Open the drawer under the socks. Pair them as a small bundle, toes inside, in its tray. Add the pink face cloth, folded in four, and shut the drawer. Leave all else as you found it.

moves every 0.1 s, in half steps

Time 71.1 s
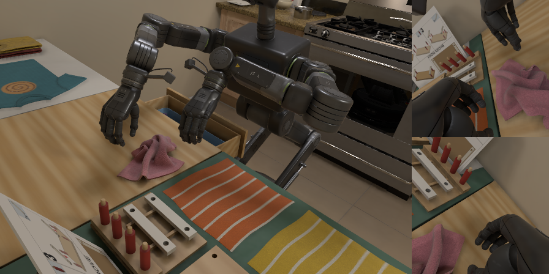C533 R455622432503600505451506413033t515523624i521571625m504571625r488572622l473574609e461573532 L499621441496600494553507584034t515478624i521428626m504429625r487428622l472426609e582583424

B527509501
B514505500
hold
hold
hold
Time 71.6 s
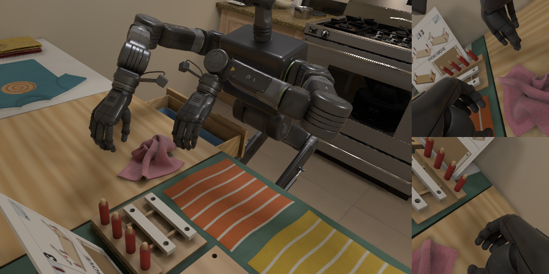C533 R452620426503600504451505413033t515523624i521571625m504571625r488572622l473574609e457573525 L496620435496600494553507584034t515478624i521428626m504429625r487428622l472426609e579583417

hold
hold
hold
hold
hold
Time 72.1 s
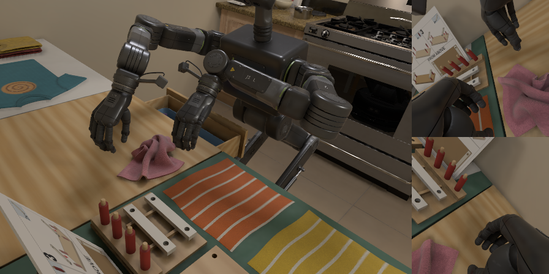C533 R452621426503600505451506413033t515523624i521571625m504571625r488572622l473574609e457573525 L496621434496600494553507584034t515478624i521428626m504429625r487428622l472426609e579583417

hold
hold
R500500502 L500500502
R504510500 L496510506
R508524496 L492524510
